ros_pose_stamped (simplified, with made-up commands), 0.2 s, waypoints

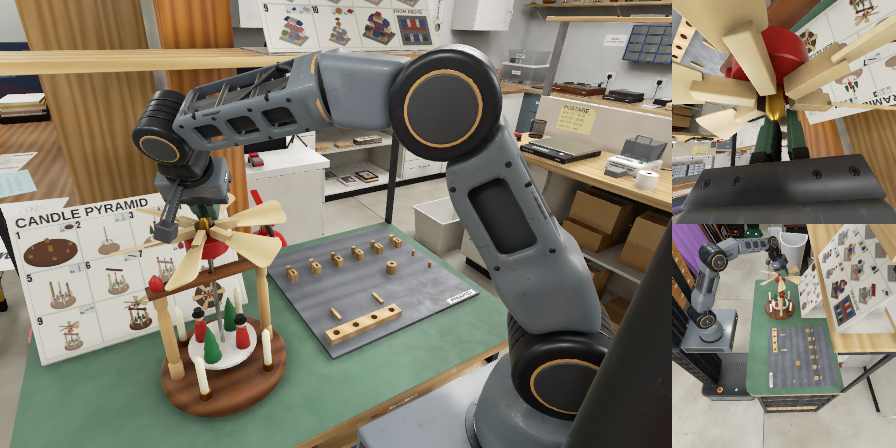R 516 300 337, 47 -24 -85, 44 90 -1, 11. Base. Camera -103 389 622, 78 -42 -47, -47 -88 2
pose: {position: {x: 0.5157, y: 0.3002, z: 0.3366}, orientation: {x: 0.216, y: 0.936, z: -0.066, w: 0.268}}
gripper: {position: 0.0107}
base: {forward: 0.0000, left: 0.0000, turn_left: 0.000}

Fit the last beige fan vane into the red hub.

pose: {position: {x: 0.5181, y: 0.2993, z: 0.3325}, orientation: {x: 0.218, y: 0.939, z: -0.063, w: 0.259}}
gripper: {position: 0.0000}
